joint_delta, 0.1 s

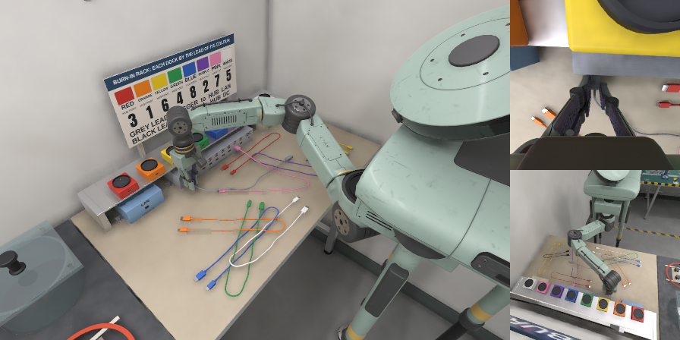R joints 32 108 -88 89 108 -92 55, 753 138 888, 0 0 -100, 5 -100 0, 14. Torso joints 579. Base. Camera 123 525 1582, 49 -56 -67, -76 -66 -1

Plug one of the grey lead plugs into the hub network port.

R498499498496497501498494 B500500500
